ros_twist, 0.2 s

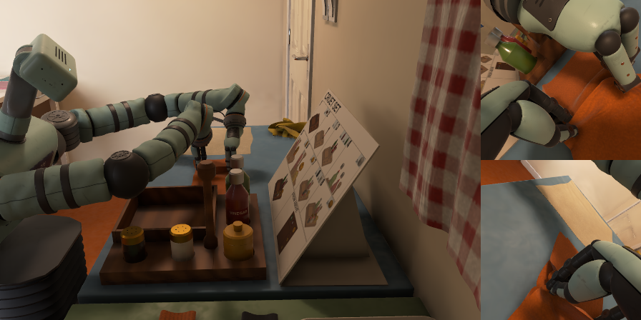R 575 179 27, 0 0 -100, 0 100 0, 0, tips 11 37 104, 18 37 103, 2 44 106. L 665 178 27, 0 0 -100, 1 100 0, 0, tips 15 -31 105, 19 -43 106, 4 -42 105. Base. Camera 693 -913 482, 0 93 -37, 100 -1 -2

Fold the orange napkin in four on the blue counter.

right_twist: {linear: {x: -0.007, y: -0.002, z: 0.083}, angular: {x: 0.00, y: 0.00, z: 0.00}}
right_gripper: {position: 0.000}
right_thumb: {thumb_x: 0.000, thumb_y: 0.000, thumb_z: 0.000}
right_index: {index_x: 0.000, index_y: 0.000, index_z: 0.000}
right_middle: {middle_x: 0.000, middle_y: 0.000, middle_z: 0.000}
left_twist: {linear: {x: -0.002, y: 0.001, z: 0.086}, angular: {x: 0.00, y: 0.00, z: 0.00}}
left_gripper: {position: 0.000}
left_thumb: {thumb_x: 0.000, thumb_y: 0.000, thumb_z: 0.000}
left_index: {index_x: 0.000, index_y: 0.000, index_z: 0.000}
left_middle: {middle_x: 0.000, middle_y: 0.000, middle_z: 0.000}
cmd_vel: {linear: {x: 0.000, y: 0.000}, angular: {z: 0.00}}
